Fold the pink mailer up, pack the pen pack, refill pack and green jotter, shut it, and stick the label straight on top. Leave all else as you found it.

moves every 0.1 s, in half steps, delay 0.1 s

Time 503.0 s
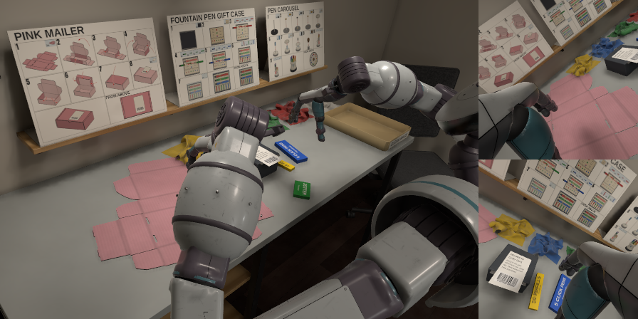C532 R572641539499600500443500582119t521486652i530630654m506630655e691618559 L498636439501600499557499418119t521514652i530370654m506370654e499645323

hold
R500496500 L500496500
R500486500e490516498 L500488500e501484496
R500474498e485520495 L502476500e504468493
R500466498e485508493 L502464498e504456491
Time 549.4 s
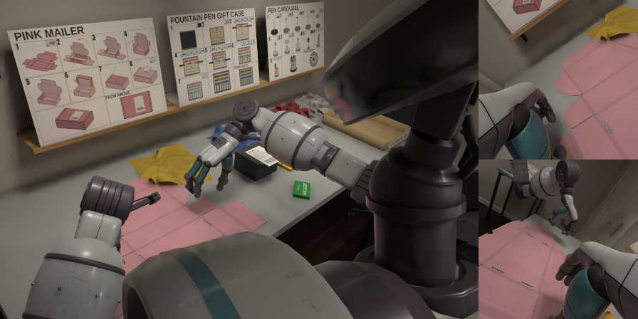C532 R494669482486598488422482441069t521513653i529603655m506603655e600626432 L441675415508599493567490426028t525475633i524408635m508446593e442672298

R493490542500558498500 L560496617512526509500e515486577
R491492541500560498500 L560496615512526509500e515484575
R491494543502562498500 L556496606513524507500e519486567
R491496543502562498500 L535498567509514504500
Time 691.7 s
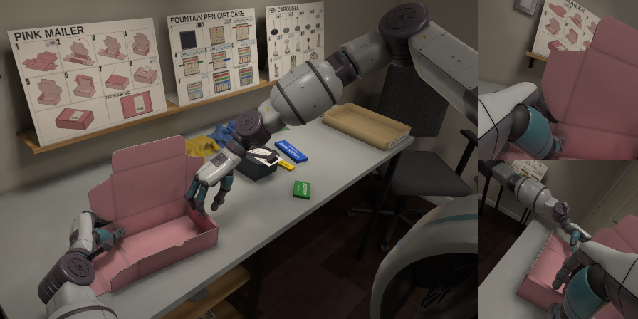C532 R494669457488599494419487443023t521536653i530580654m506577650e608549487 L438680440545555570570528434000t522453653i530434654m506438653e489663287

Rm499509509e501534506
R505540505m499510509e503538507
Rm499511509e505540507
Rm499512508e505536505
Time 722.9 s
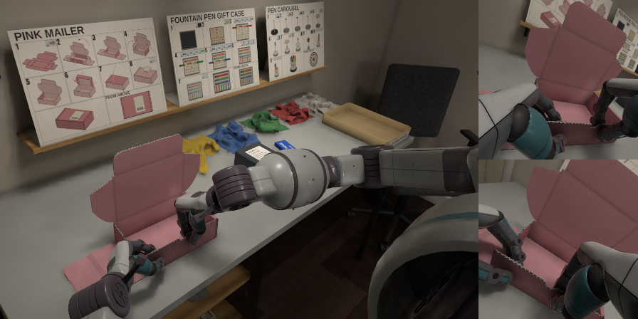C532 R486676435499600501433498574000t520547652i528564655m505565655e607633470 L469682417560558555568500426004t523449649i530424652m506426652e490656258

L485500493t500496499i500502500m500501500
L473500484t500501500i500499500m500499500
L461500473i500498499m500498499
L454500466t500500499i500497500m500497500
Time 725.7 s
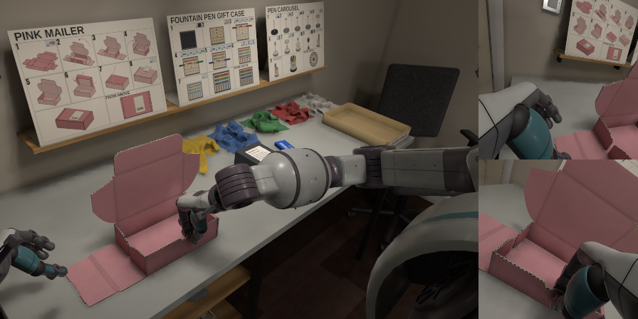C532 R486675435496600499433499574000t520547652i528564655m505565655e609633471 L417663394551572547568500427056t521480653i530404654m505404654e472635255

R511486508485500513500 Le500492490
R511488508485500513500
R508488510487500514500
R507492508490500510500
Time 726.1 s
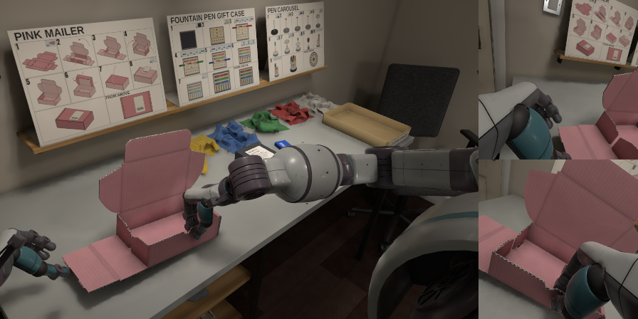C532 R488672437487599489433499574000t520547652i528564655m505565655e618634473 L419662393550572547569500427056t521480653i530404654m505404654e472633253

R504496503494500507500
hold
R500500500
hold
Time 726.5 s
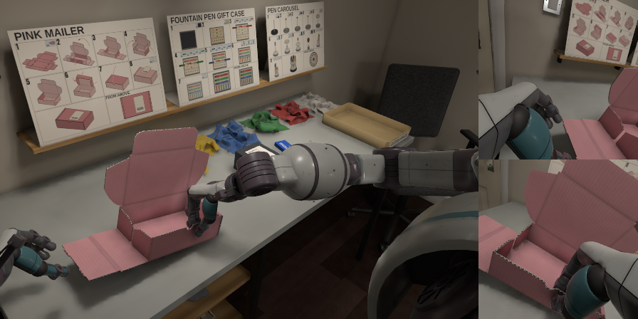C532 R489671438481597485433499574000t520547652i528564655m505565655e623634473 L419662393550572547569500427056t521480653i530404654m505404654e472633253

L500506500
L502536498505498497500
L505566495508498491500
L505580495511498488500
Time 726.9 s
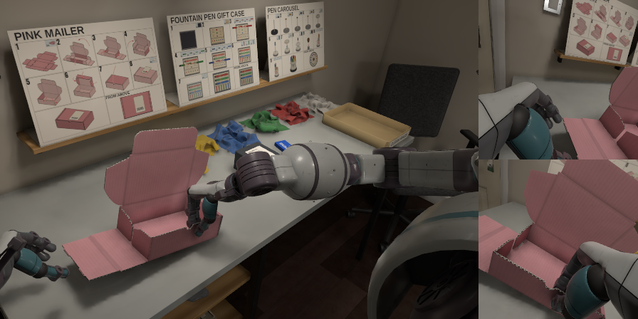C532 R489671438481597485433499574000t520547652i528564655m505565655e623634473 L419667393551570549569500428056t521480653i530404654m506404654e475638254

L506570501513498488500
L518550514510500490500
L527522526508500493500
L534506532503500496500
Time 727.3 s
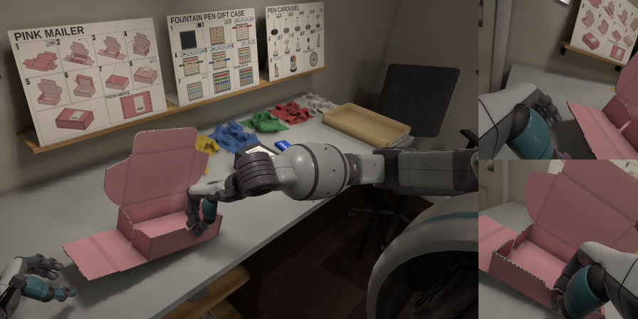C532 R489671438482597485433499574000t520547652i528564655m505565655e623634473 L421679394556562554569500428056t521480653i530404654m505404654e480645256

L536504532500500498500
L534500534502500498500
L532502531503500496500e503506507
L520500521
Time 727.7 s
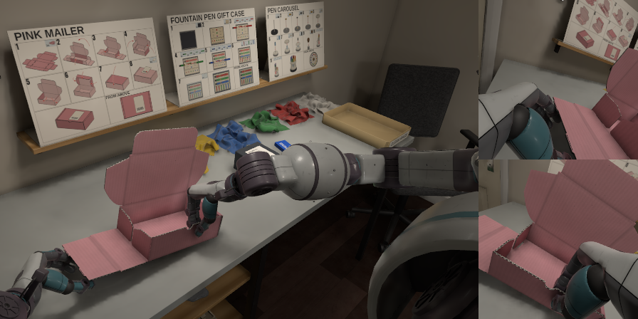C532 R489671438482597485433499574000t520547652i528564655m505565655e623634473 L430680402558559556569500428056t521480653i530404654m506404654e481648259

hold
hold
L500502498
Li500500501
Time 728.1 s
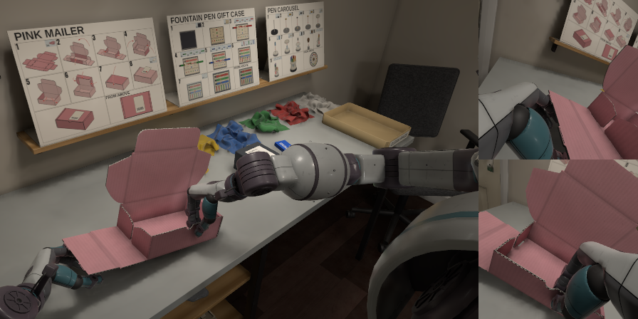C532 R489671438481597485433499574000t520547652i528564655m505565655e623634473 L431680404558559556569500428056t521480653i530404654m506404654e481648259

hold
R496506497503500495500e481494502 L500498500502500502500
R490516490513500484500e450492496 L502496500504502503500
R484520487519500479500e435494491 L502494498505504503500i500500499
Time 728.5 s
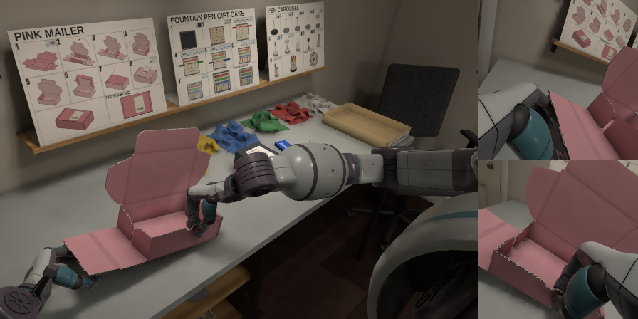C532 R488672437486598489433499574000t520547652i528564655m505565655e619634473 L432679404558559556569501428056t521480653i530404655m506404654e481649259

R484518487518500481500 L500492498505504503500
R490518490513500486500 L502494498505504503500
R493516492511500488500 L504492501505506503500
R495516495508500491500 L508490500509510508500
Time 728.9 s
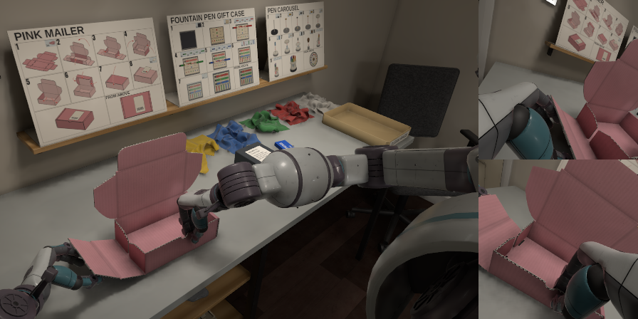C532 R486675435496600499433499574000t520547652i528564655m505565655e610633471 L432678404558558557567505426056t521480653i530404654m506404654e482649259

R498516498 L509486498515514515500
R500516500 L513486499521518519500
L513486499521520519500
L512486500520522521500
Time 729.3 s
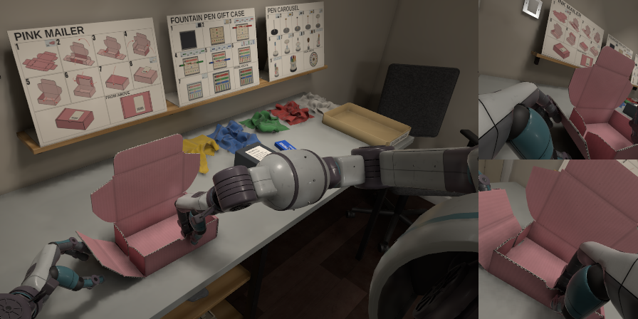C532 R486676435499600502433498574000t520547652i528563655m505565655e607633470 L435675403558558557557522421056t521480653i530403654m506404654e485653261

L510490502520522521500i500501501
L509492504518522520500
L509494506516522522500
L509496508516522524500
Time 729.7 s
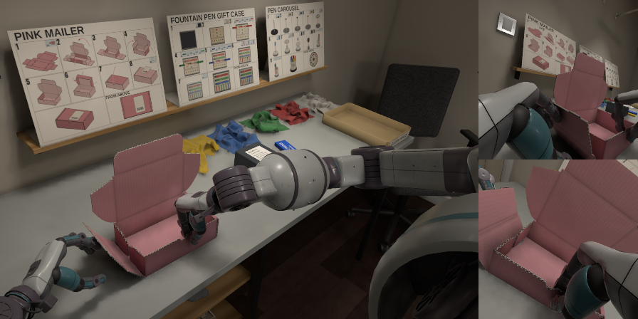C532 R486676435499600502433498574000t520547652i528563655m505565655e607633470 L437672403558559557538542418056t521480653i529404655m506404654e488658267

L509498508516524524500
L507498508514524521500
L507496508514522521500i501499500
L509498508516522524500
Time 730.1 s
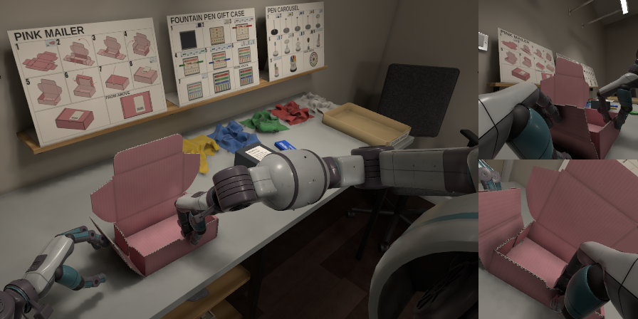C532 R486676435499600502433498574000t520547652i528563655m505565655e607633470 L439671404556562554516556419055t521480653i529405655m506404654e488660274

L506500509516522524500i501498499
L503498513514524521500
L503500515512524521500
L501498516514524523500i500499500
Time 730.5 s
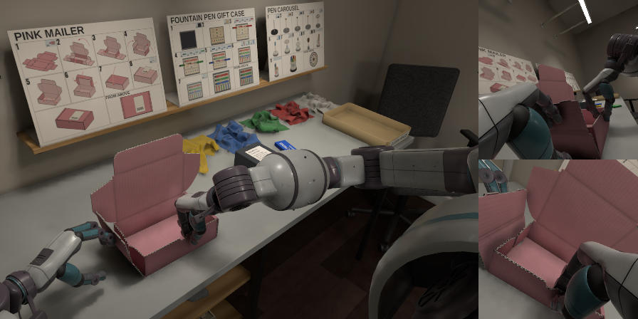C532 R486676435499600502433498574000t520547652i528563655m505565655e607633470 L441671406554566552489567427056t521480653i530404654m506404654e485659284

L501498516514524523500e475482540
L505498517514526521500
L506500520512526521500
L512498529512524521500
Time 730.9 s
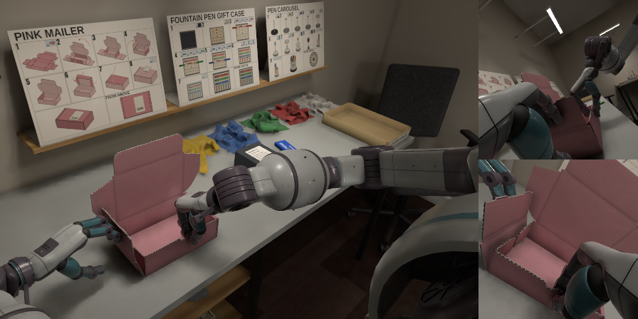C532 R486676435499600502433498574000t520547652i528563655m505565655e607633470 L442670410552569551464571440056t521480653i530404654m506404654e481656294

L521496539514524521500
L519496535511520517500i499499501
L508498518
hold
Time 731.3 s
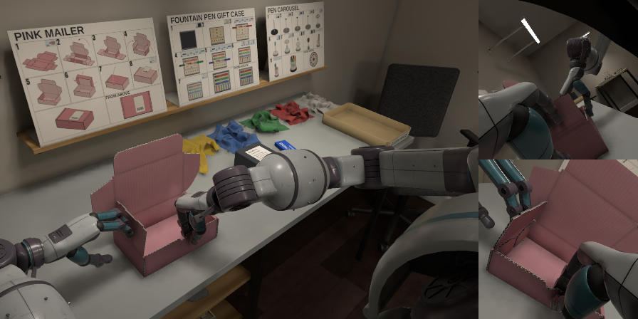C532 R486676435499600502433498574000t520547652i528563655m505565655e607633470 L445669415551571549449571451055t521480653i530405655m506404654e479654301

hold
L508506518500500502500i500498500
L518510532497502504500
Rt504530487 L523514535493502505500i500497500
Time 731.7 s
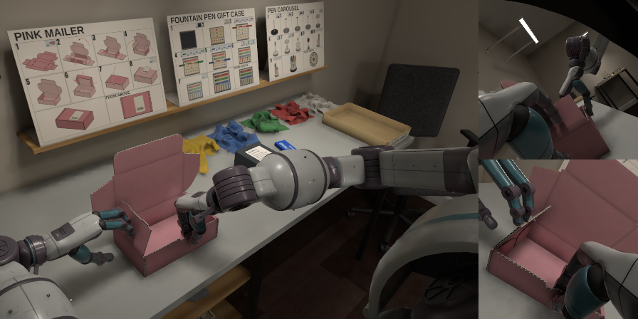C532 R486676435499600502433498574000t520547652i528563655m505565655e607633470 L447670418550572548448570451055t521480653i530406655m506404654e479654304

L524516534490500510500
L524520530485500515500i500496500
L521522525479500520500i500499500
L515520517479498524500i500501500m500499501
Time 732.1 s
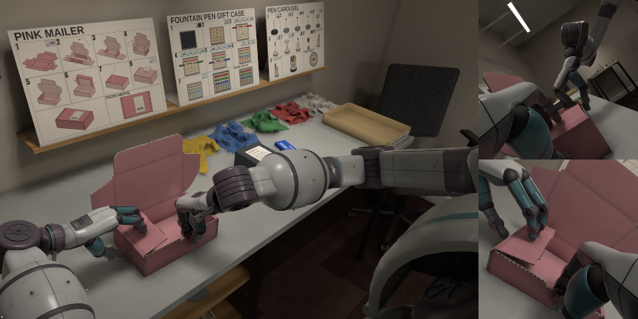C532 R486676435499600502433498574000t520547652i528563655m505565655e607633470 L451673423544580541442561446057t521480653i530402655m506404654e479654305

L506518509479498522500i500502500m500499501e482482488
L502512502485500513500
L498504502495500505500
L498502502
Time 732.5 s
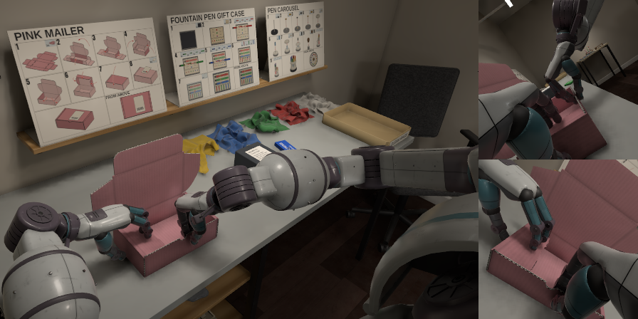C532 R486676435499600502433498574000t520547652i528563655m505565655e607633470 L452676424533589531435545439057t521480653i530403655m506403655e476651304

hold
Lt500498500
L498504502495500505500t500494500
L497506504490500508500t500491500
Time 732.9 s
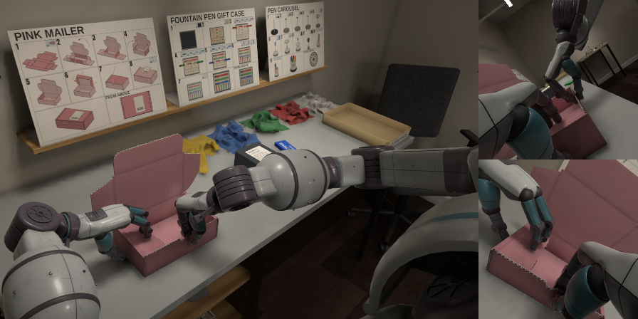C532 R486676435499600502433498574000t520547652i528563655m505565655e607633470 L452676424531590530435544438055t521478653i530403655m506403655e476651303

L497504504490500510500t500495500
L497506504490500510500t500496500
L497506504489500512500t500501500
L497506504487500512500t501495499i500504500m500503500
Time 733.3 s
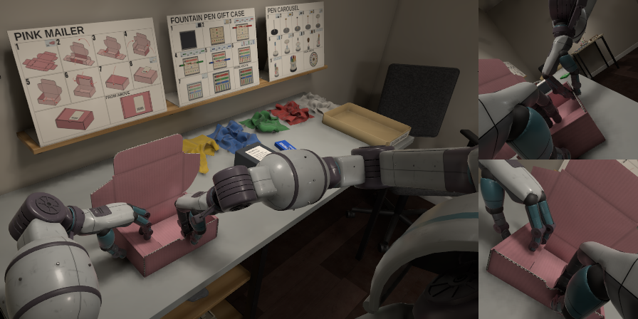C532 R486676435499600502433498574000t520547652i528563655m505565655e607633470 L452677424525594524432535436049t521472654i530403655m506402655e474649304

L497506504488500510500
L497508504490500510500i500504499m500503499
L499512504487500514500t500497499i500504499m500503499
L501518506484500517500
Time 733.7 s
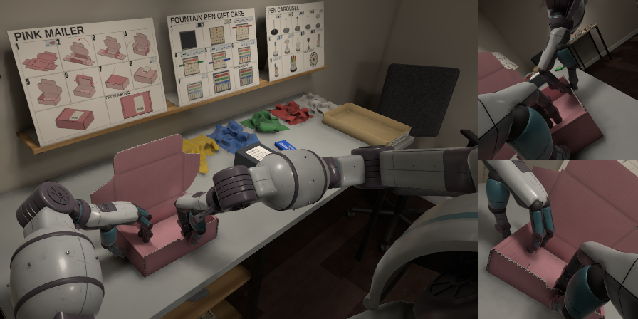C532 R486676435499600502433498574000t520547652i528563655m505565655e607633470 L452678424516598515429521433042t522468652i530407654m506405654e472646305

L501522506482498519500
L503524507482498519500i500502500m500501500
L503522507484500517500
L503520505484500517500i500502500m500501500
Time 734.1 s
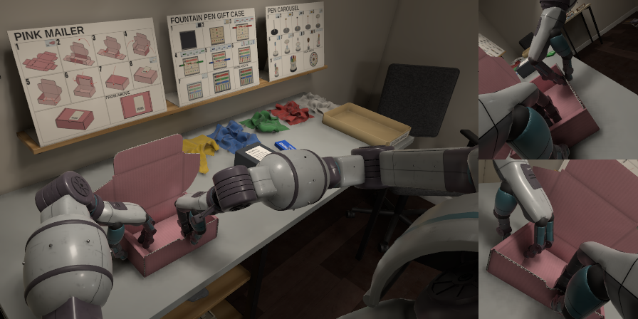C532 R486676435499600502433498574000t520547652i528563655m505565655e607633470 L452683425502600502427503431039t522466652i530408654m506406654e470644307

L500514502490500510500
Lt500499500
L498502502
Li500502500
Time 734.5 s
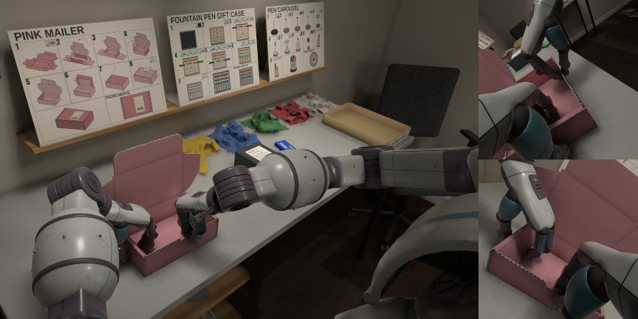C532 R486676435499600502433498574000t520547652i528563655m505565655e607633470 L452684425498600498428497431038t522466652i530408654m506407654e470643309

Lm500501500
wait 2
L496502499503500496500i500502500m500501500
L493502496505500495500
L493502494506500493500t500499500
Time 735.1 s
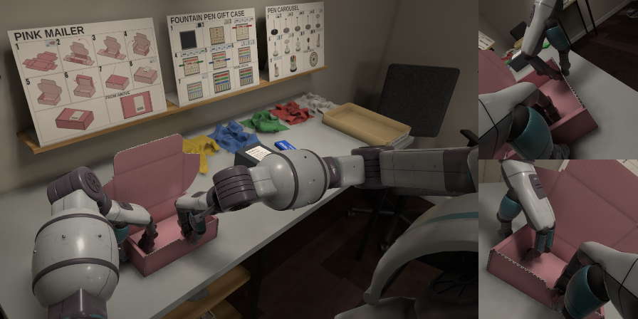C532 R486676435499600502433498574000t520547652i528563655m505565655e607633470 L452684425498600499427498431037t522465652i530408654m506407654e470643308

L493502494506500493500
L493502496506500493500
L493502496506500493500i500503500
L493502496508500493500
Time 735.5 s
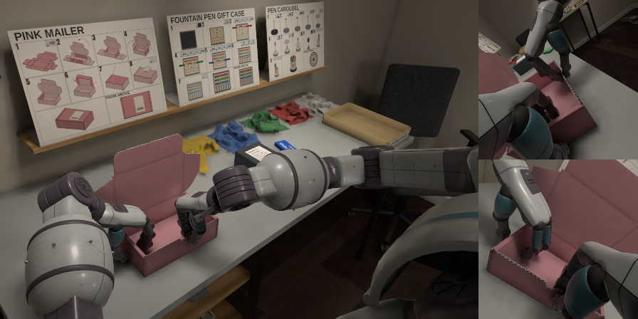C532 R486676435499600502433498574000t520547652i528563655m505565655e607633470 L451684424504600503428505431037t522465652i530408654m506407654e470644307

L493500496508500493500t500499500m500502500
L493500494506500493500t500498500i500504499
L493502494506500493500t500497500i500505499m500502500
L493502494506500493500t500497499i500505499m500503499
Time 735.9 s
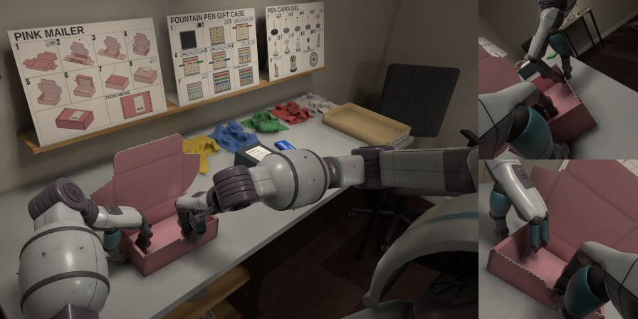C532 R486676435499600502433498574000t520547652i528563655m505565655e607633470 L450683424509599508428512432035t522464652i530409654m506408654e471645305

L493502496505500495500t500496499i500505499
Lt500496499i500506499m500503499
Lt500496500
Lt500496499i500506499m500503500
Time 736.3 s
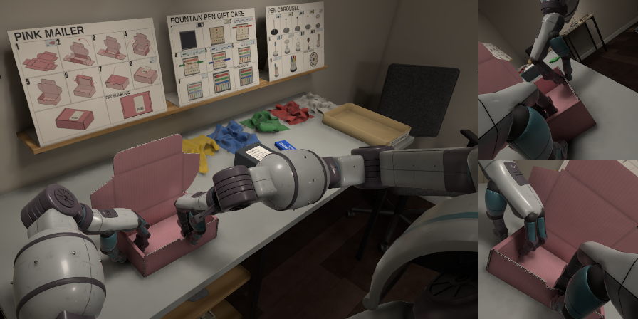C532 R486676435499600501433498574000t520547652i528563655m505565655e607633470 L450683423512599512428517432029t522460651i530411654m506410653e472646304

R502516500 Lt500496499i500507499m500503500
Lt500495499i500508499m500504500
Lt500495499i499508499
Lt500495499i499509499m500504500
Lt500493498i499510498m500505499
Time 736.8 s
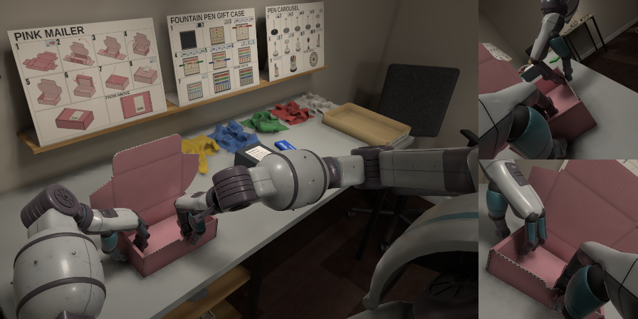C532 R486676435499600502433498574000t520547652i528563655m505565655e607633470 L450683423512599512428517432021t522455650i530414654m506413654e472646304

Lt501492498i500511498m500505499
Lt501490497i500511497m500505498
Lt501489497i500512498m500505499
Lt501488496i500513497m500506498
Lt501487496
Rt504529488m502490495 Lt501486495i499514496m500507498
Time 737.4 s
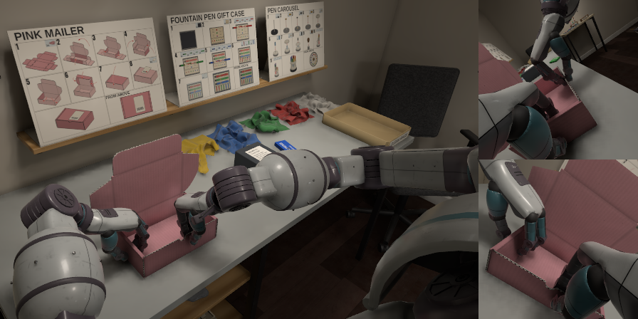C532 R486676435498600502433498574000t520547652i528563655m505565655e607633470 L450683423512599512428517432019t522454651i530415654m506415654e472646304

Lt501485495i499515496
Lt501484495m500508498
Rm500488494 Lt502483494i500516496
hold
Lt502482493i500517495
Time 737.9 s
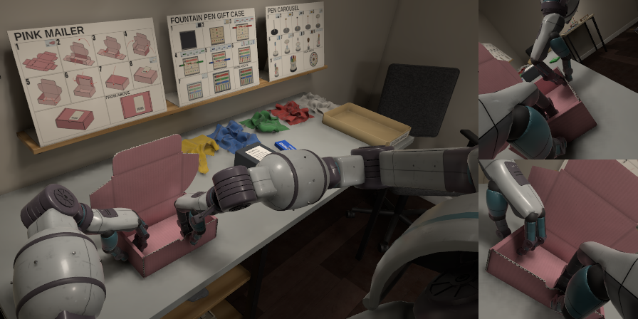C532 R486676435498600502433498574000t520547652i528563655m505565655e607633470 L450683423512599512428517432018t522454651i530416654m505415654e472646304

Rm502491495
Lt502480492i499518495m501509497
hold
Lt501486495i499512497m500506498
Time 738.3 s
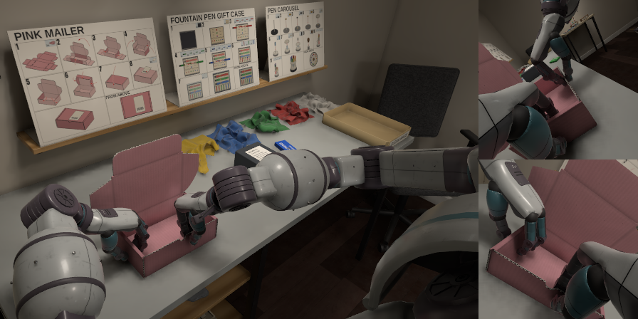C532 R486676435498600501433498574000t520547652i528563655m505565654e607633470 L450683423512599512428517432018t522454651i530416654m506415654e472646304

L500504502495500503500t500497499i500503500m500501500
L503506505492500507500t500501500i501500500m499500500
L503506507492500509500i501499500m500499500
L505508507492500509500t500500499m500499500
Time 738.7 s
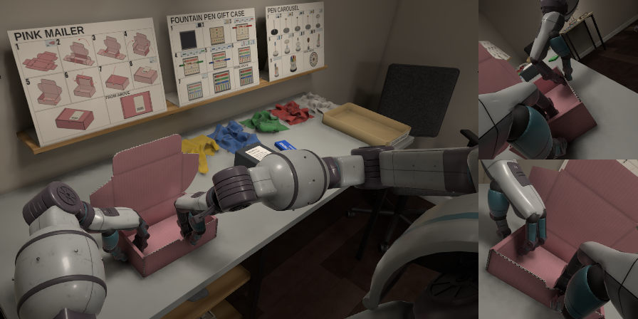C532 R486676435498600501433498574000t520547652i528563655m505565654e607633470 L450683423509599509428513432021t522456651i531415655m505415654e471645305

L505508507490500508500t500500499i500499500m500498500
L507506508490500508500
L506504509492500509500t500498500
L506504509492500509500
